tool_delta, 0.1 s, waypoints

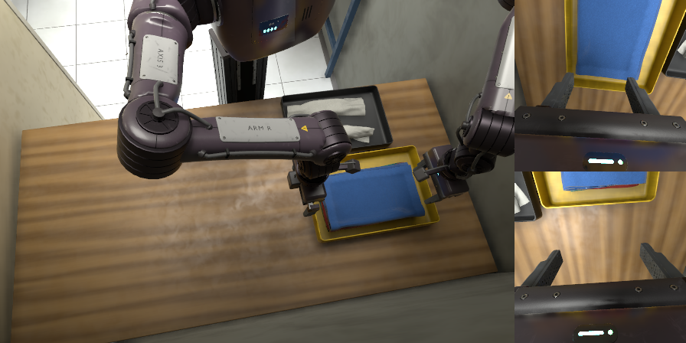R 139 829 243, 0 100 -1, 19 -1 -98, 110. L 446 824 257, 0 100 -1, -20 0 98, 73. Base. Camera 1012, 3 94 33, 100 -3 0

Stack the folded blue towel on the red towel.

R458485488500500502500 L501503487500499503537 B500500500
